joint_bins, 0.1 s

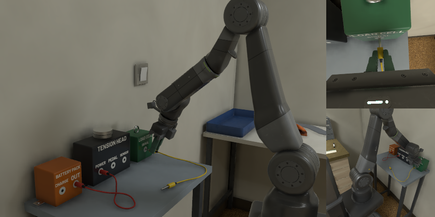R joints 10 29 101 0 27 -1, 541 -151 49, 40 -7 -91, -16 -99 0, 12. Torso joints 420. Camera 101 874 451, 36 -91 -21, -93 -37 2

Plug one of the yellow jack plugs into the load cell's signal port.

128 130 124 128 129 128 1 128
